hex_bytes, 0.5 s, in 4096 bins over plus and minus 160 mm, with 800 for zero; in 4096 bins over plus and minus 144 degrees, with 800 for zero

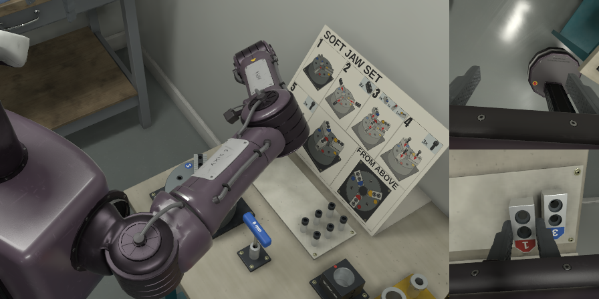R 101 1056 877, 0 100 0, -53 0 85, 28. L -379 759 1022, 0 100 0, 86 0 -51, 110. Base. Camera 1973, 1 78 63, 100 -1 0

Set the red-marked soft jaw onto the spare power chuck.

A9278038A800800800FFF800800800800800800000800800800
